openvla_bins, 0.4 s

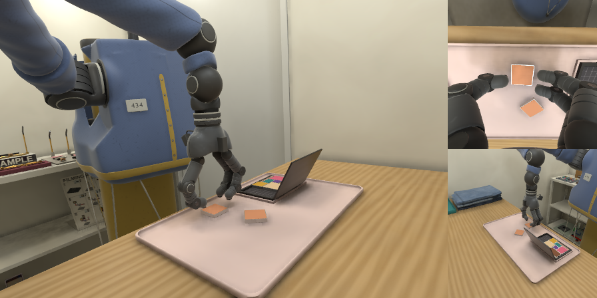R -23 121 612, 7 98 19, 70 -18 69, 49, tips 0 -36 159, 15 35 160, -15 35 160. Camera 260, -7 -98 -18

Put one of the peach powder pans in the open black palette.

129 142 131 128 128 128 67 128 132 127 128 124 128 128 124 128
